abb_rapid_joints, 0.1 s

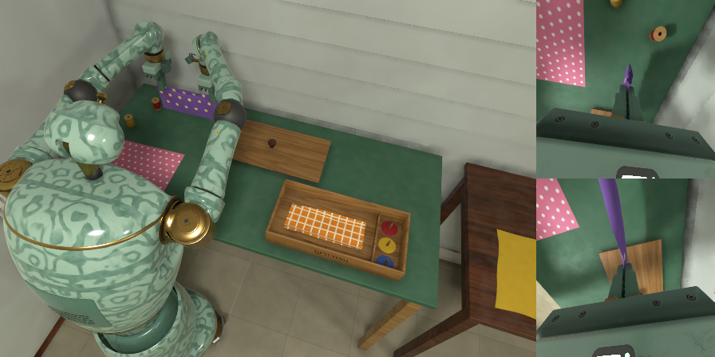R joints 125 6 -103 45 -109 118 -89, 663 -91 194, -1 0 -100, 100 -6 -1, 2. L joints 112 5 -68 41 130 -140 -5, 677 113 193, 0 0 -100, 100 -6 0, 2. Torso joints 176. Base. Camera -237 -509 1035, 58 13 -80, 26 -97 3
T_ROB_R: MoveAbsJ [125.0,5.7,-102.9,44.5,-109.2,118.3,-88.8], vmax, fine, tool0;
T_ROB_R: g_MoveTo 1.8;
T_ROB_L: MoveAbsJ [112.4,5.3,-68.0,40.7,130.4,-140.1,-5.0], vmax, fine, tool0;
T_ROB_L: g_MoveTo 1.8;
Set_torso [176.3];
Set_base [0.0,0.0,0.0];

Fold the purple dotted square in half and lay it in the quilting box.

T_ROB_R: MoveAbsJ [125.1,6.0,-102.8,45.0,-109.2,118.2,-88.5], vmax, fine, tool0;
T_ROB_R: g_MoveTo 0.0;
T_ROB_L: MoveAbsJ [112.4,5.3,-68.1,40.9,130.5,-140.2,-4.8], vmax, fine, tool0;
T_ROB_L: g_MoveTo 0.0;
Set_base [-13.2,-32.2,-0.8];
